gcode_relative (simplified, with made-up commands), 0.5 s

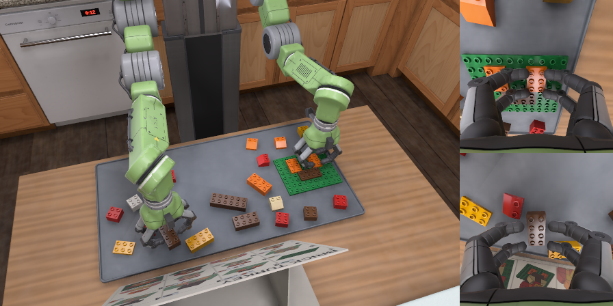R 618 -200 31, 0 0 -100, -36 93 0, 34, tips 19 -25 131, 18 25 130, -18 25 131, -18 -24 131. L 467 236 15, 1 0 -100, -8 100 0, 20, tips 18 18 129, 18 -18 129, -18 -18 130, -18 18 130. Base. Camera 1042 -136 806, -63 13 -76, 20 98 0

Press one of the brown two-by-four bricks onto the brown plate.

T1 G91 G1 X-0.1 Y0.2 Z-7.4 A0.0 B0.0 C0.0 S33.9
T2 G91 G1 X-0.1 Y0.0 Z-1.3 A0.0 B0.0 C0.0 S4.8
T2 M100 (thumb) 0.0 -4.3 -2.6
T2 M100 (index) 0.0 6.9 -4.6
T2 M100 (middle) 0.0 6.9 -5.2
T2 M100 (ring) 0.0 -6.5 -5.0
